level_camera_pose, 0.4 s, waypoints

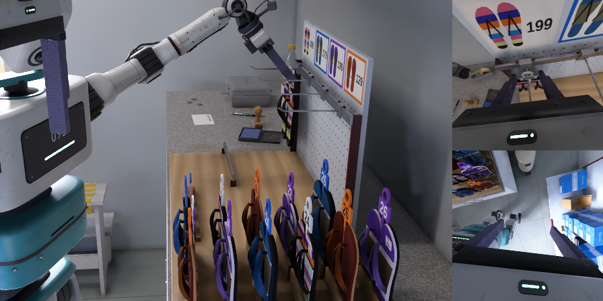R -230 228 612, 0 100 0, -28 0 -96, 128. L 190 381 1612, 64 77 6, 9 0 -100, 61. Base. Camera 1572, 0 36 93, 100 -1 0
R442557403500600500472500404128 L547595653564577506509500400061 B500500500

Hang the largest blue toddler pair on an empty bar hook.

L540583643564576507511500401068
